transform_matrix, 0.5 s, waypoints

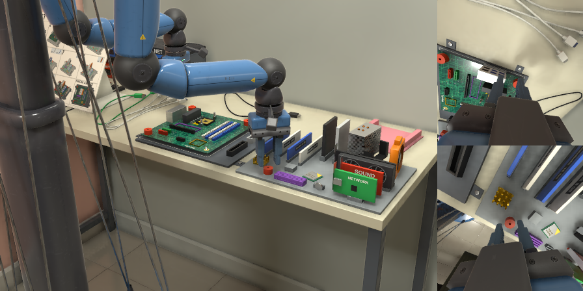R 303 -357 866, 0 0 -100, 71 -70 0, 32. L 491 83 908, 0 0 -100, 98 18 0, 29. Base. Camera -798 -1001 1489, 74 53 -42, 58 -82 -3
right matrix: 0.704 0.710 0.001 0.303 0.710 -0.704 0.000 -0.357 0.001 0.001 -1.000 0.866; gripper: 0.032
left matrix: -0.176 0.984 -0.003 0.491 0.984 0.176 0.004 0.083 0.005 -0.002 -1.000 0.908; gripper: 0.029
base: 0.000 0.000 0.000

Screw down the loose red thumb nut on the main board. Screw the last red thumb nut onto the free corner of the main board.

right matrix: 0.705 0.709 0.001 0.303 0.709 -0.705 -0.003 -0.357 -0.001 0.003 -1.000 0.864
left matrix: -0.805 0.593 0.003 0.521 0.593 0.805 0.000 0.058 -0.002 0.002 -1.000 0.888
